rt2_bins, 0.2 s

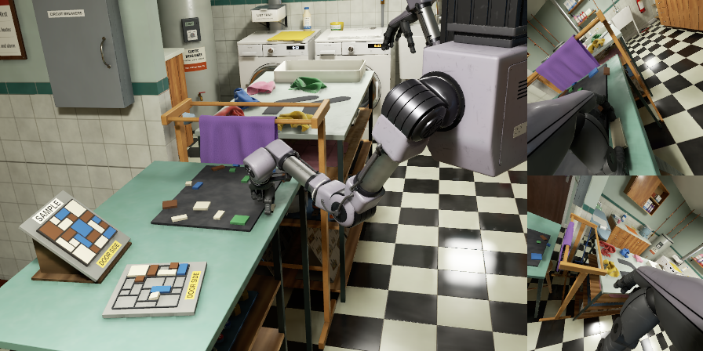R 611 -426 402, 0 0 -100, 100 0 0, 96, tips 15 -12 123, 26 105 124, 5 106 125, -16 106 122, -40 102 103. L 615 174 0, 0 0 -100, -77 64 0, 25, tips 15 -19 108, 23 -75 109, 5 -44 71, -11 -40 63, -27 -38 57. Base. Camera -650 1114 783, 74 -55 -39, -61 -79 -7

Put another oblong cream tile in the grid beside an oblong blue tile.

0 128 128 128 128 128 128 0 128 128 128 128 128 128 128 128 128 128 128 128 128 128 128 128 128 128 128 128 128 227 128 127 129 128 128 128 128 128 127 128 128 127 128 128 127 128 128 128
